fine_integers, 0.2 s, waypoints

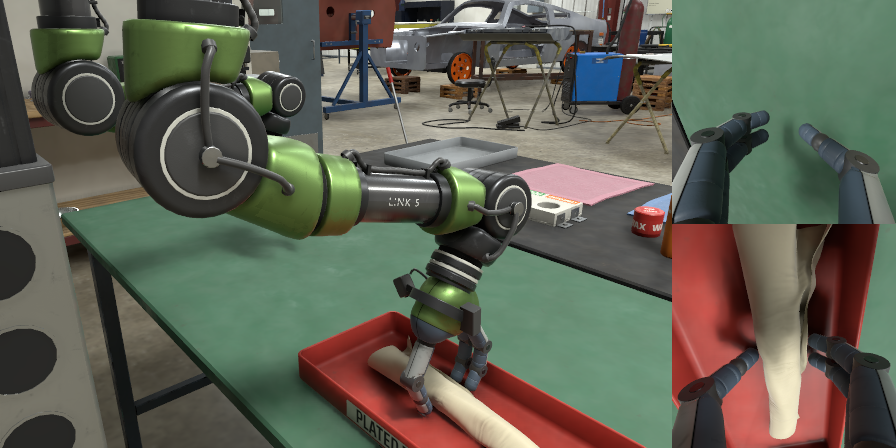R 296 -265 25, 8 0 -100, 100 -1 8, 54, tips 0 -37 146, 12 34 147, -12 34 146. L 406 231 94, 33 -7 -94, -92 20 -34, 32, tips 0 25 145, 12 -24 147, -12 -24 147. Base. Camera -151 -625 450, 58 74 -35, 78 -62 -2
29606,-26479,2459,21870,21731,830,5423,0,-3698,14599,1152,3438,14659,-1152,3432,14650,40570,23076,9350,-18141,22593,-3982,3215,0,2515,14522,1152,-2412,14658,-1151,-2408,14679,0,0,0

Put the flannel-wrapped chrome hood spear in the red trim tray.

29703,-26521,4214,21517,21373,1673,5302,0,-3570,14574,1152,3476,14673,-1151,3441,14657,40573,23067,9366,-18143,22594,-3986,3190,0,2488,14516,1152,-2426,14724,-1152,-2451,14696,-5,-5,0
